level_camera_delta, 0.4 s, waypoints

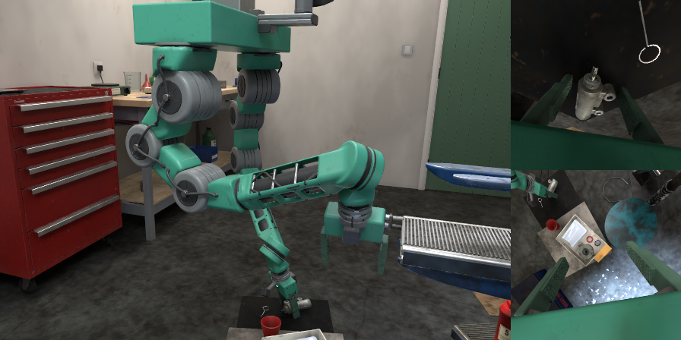R 211 405 774, 12 94 32, 94 0 -34, 104. L 129 819 1223, 25 96 12, -43 0 90, 77. Base. Camera 830, 0 26 97, 100 -1 0

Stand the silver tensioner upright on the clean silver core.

R500500499 L500503501500500500490 B500500500
